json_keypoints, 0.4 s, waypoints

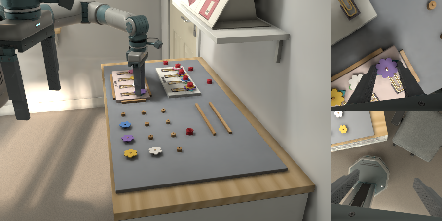R 396 -195 311, 0 0 -100, 0 -100 0, 128. L 451 463 44, 0 0 -100, -5 -100 0, 49. Base. Camera 753 -792 616, -14 88 -46, 99 15 -1
{"right": {"points": [396.7, -194.6, 431.3, 396.5, -120.7, 311.2, 396.5, -268.7, 311.3]}, "left": {"points": [450.6, 463.2, 164.5, 449.0, 428.7, 44.5, 452.2, 497.3, 44.4]}, "base": [0.0, 0.0, 0.000]}

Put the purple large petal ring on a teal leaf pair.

{"right": {"points": [396.3, -194.5, 431.4, 396.2, -120.6, 311.3, 396.2, -268.6, 311.4]}, "left": {"points": [450.4, 463.4, 164.0, 448.6, 424.0, 44.0, 452.2, 502.6, 44.0]}, "base": [0.0, 0.1, 0.000]}
